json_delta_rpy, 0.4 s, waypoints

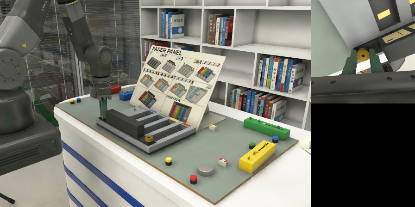R 392 1 60, -1 0 -100, -35 -94 0, 24. Base. Camera -119 -880 465, 62 70 -34, 75 -66 -1

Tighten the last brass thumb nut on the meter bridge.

{"arm": {"position": {"x": 0.5, "y": -0.4, "z": 0.1}, "rotation": {"roll": -0.1, "pitch": -0.6, "yaw": -51.7}, "grip": 0.00}, "base": {"forward": 0.0, "left": 0.1, "turn_left": 0.0}}
